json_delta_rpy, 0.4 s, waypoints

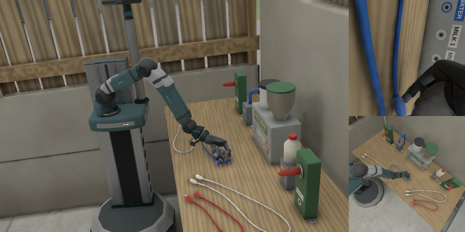R 379 607 839, 74 27 -62, -35 94 0, 14, tips 15 27 124, 16 67 125, 6 44 75. Base. Camera 1866 509 1780, -90 -7 -42, -3 99 -11

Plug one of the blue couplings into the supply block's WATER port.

{"arm": {"position": {"x": -0.3, "y": -0.4, "z": -4.5}, "rotation": {"roll": 0.1, "pitch": 0.0, "yaw": 0.1}, "grip": 0.08, "thumb": {"thumb_x": -0.1, "thumb_y": 5.0, "thumb_z": 0.0}, "index": {"index_x": -1.0, "index_y": -3.0, "index_z": 0.0}, "middle": {"middle_x": 0.0, "middle_y": 0.0, "middle_z": 0.1}}, "base": {"forward": -0.1, "left": 0.0, "turn_left": 0.0}}
